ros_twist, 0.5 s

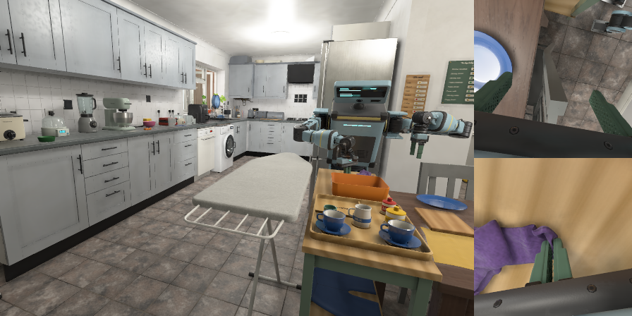R 501 -50 814, -8 10 -99, 60 -79 -13, 4. L 400 298 963, 1 -1 -100, -100 -1 -1, 110. Base. Camera 2060 -177 1207, -92 -34 -20, -35 94 3

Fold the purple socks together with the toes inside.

right_twist: {linear: {x: -0.013, y: 0.017, z: 0.034}, angular: {x: -0.14, y: -0.21, z: 0.11}}
right_gripper: {position: 0.006}
left_twist: {linear: {x: 0.000, y: 0.000, z: 0.000}, angular: {x: 0.00, y: 0.00, z: 0.00}}
left_gripper: {position: 0.110}
cmd_vel: {linear: {x: 0.000, y: 0.000}, angular: {z: 0.000}}
